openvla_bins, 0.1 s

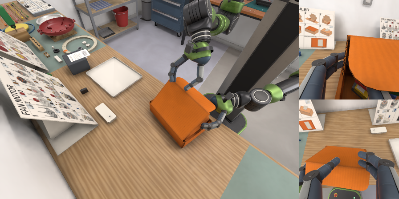R 113 -63 512, -43 82 38, -72 -56 41, 43, tips 0 -31 145, 12 29 147, -12 29 146. L 195 85 529, -79 57 -22, -60 -64 48, 0, tips 0 0 143, 12 -15 145, -12 -16 146. Base. Camera 1391, 1 -59 -80

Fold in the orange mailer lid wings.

131 131 133 128 130 127 86 128 128 128 128 128 128 128 128 128 128 128 128 128 128 128 0 128 128 128 128 128 128 128 128 128 128 128 128
